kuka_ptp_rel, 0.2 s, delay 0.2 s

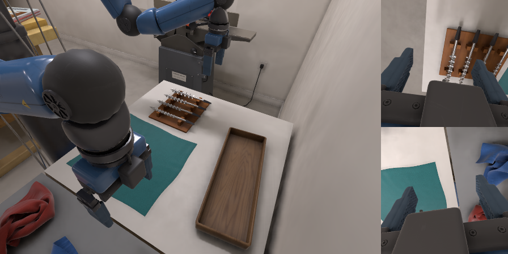R joints -4 33 75 0 -107 4, 621 -175 986, 0 0 -100, 0 -100 0, 94. L joints 19 24 90 0 -114 -19, 539 373 990, 0 0 -100, 0 -100 0, 94. Torso joints 769. Base. Camera 797 -277 1323, -34 65 -69, 87 50 4

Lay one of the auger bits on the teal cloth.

R: PTP_REL {A1 -0.22, A2 -3.19, A3 3.49, A4 -0.01, A5 -0.34, A6 -11.66}
R: GRIP(88.0)
L: PTP_REL {A1 -0.20, A2 -5.96, A3 4.28, A4 0.00, A5 1.64, A6 0.20}
L: GRIP(54.0)
